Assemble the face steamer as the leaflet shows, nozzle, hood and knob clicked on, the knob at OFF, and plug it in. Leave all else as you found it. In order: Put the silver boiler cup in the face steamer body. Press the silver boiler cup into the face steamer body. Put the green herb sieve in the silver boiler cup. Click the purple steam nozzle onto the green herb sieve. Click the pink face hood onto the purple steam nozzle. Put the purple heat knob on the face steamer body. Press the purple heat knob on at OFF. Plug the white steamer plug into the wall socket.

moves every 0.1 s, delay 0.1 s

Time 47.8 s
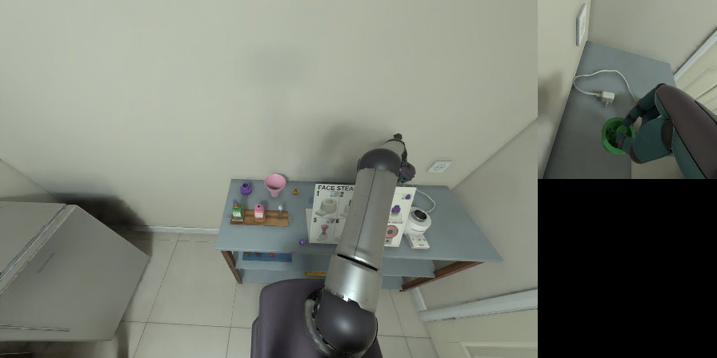C549 R660667401507596526594502465001t515536623i516559624m507545563r490543556l478542550e574584333 E500549

R542490442498494499500
R533502435499495499500
R524513433499496498500
R516526436499496498500
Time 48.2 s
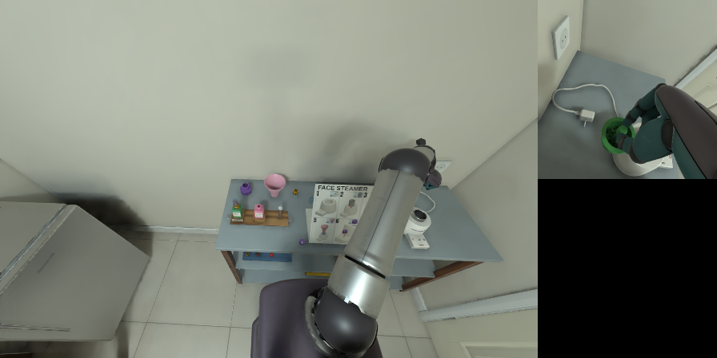C549 R674663385506597524596501473001t515536623i516559624m507545563r490543556l478542550e581577325 E500549

R509533443500496498500
R504533455500496499500
R501527466500497499500
R499517479
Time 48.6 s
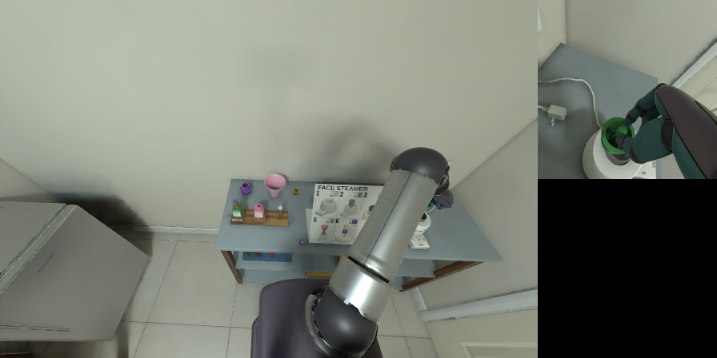C549 R679673367507597524597499477001t515536623i516559624m507545563r490543556l478542550e584574321 E500549

R499509489
hold
hold
hold
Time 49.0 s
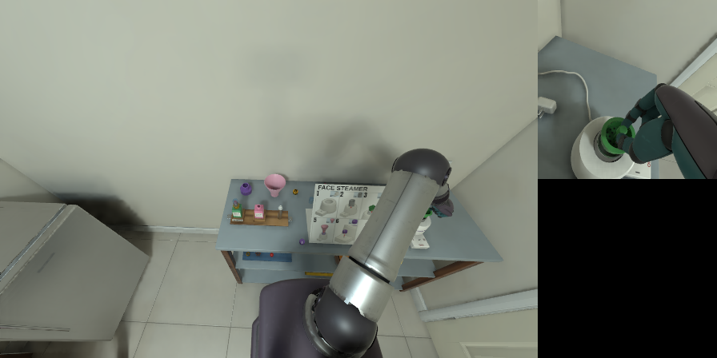C549 R679677362507597524598498479001t515536623i516559624m507545563r490543556l478542550e585574321 E500549

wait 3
R498498499
hold
hold
R498499499
hold
hold
R498504500
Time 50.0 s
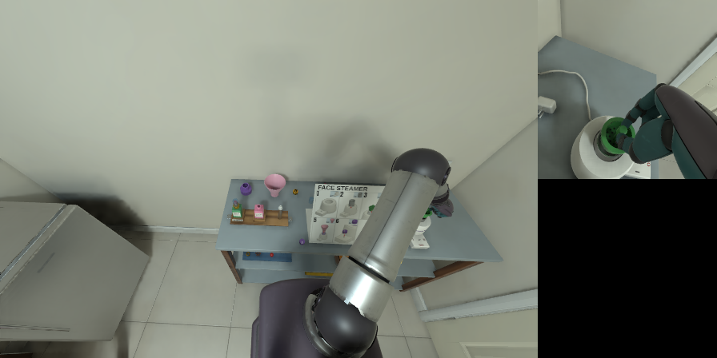C549 R679677362507597524598498479001t515536623i516559624m507545563r490543556l478542550e585574321 E500549

R498510500501500499500
R498515500
R498518499
R499518498
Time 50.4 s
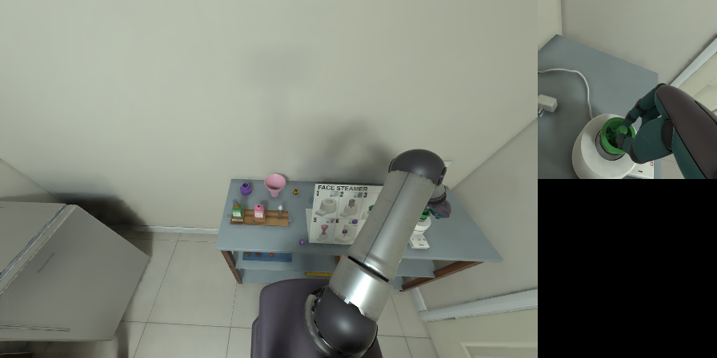C549 R678680362507597525598498479001t515536623i516559624m507545563r490543556l478542550e584576322 E500549

R499516498
hold
R499505499
hold
